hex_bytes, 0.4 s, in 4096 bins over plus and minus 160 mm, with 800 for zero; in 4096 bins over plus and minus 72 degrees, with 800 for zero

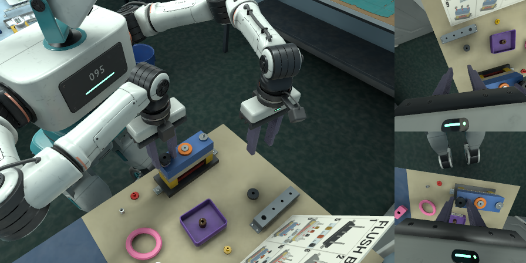R -98 614 425, 0 100 1, 78 -1 63, 40. L 150 590 447, 0 100 0, -87 0 -49, 46. Base. Camera 745, -2 77 64, 100 2 0

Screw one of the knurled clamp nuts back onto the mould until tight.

8018007FB80D803250AF7800800800800800800A41800800800
